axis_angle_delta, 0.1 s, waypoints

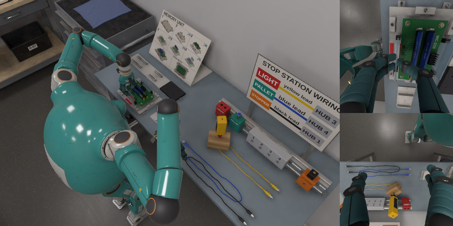R 170 -329 292, 1 0 -100, 0 100 0, 126, tips 0 -75 146, 12 74 147, -12 74 147. L 312 185 82, -5 1 -100, 100 -6 -5, 0, tips 0 8 145, 12 -7 146, -12 -7 146. Base. Camera -162 -735 1206, 38 46 -80, 73 -68 -4

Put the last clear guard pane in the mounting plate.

right position: 0.0 0.0 0.0; rotation: -0.03 1.00 0.06 0.4; index: 0.0 0.0 0.0; middle: 0.0 0.0 0.0
left position: 0.0 0.0 -0.6; rotation: -0.71 -0.69 -0.13 0.6; gripper: 0.0; thumb: 0.0 -2.7 -1.7; index: 0.0 2.3 -1.3; middle: 0.0 2.3 -1.3
base: 0.0 0.1 0.0
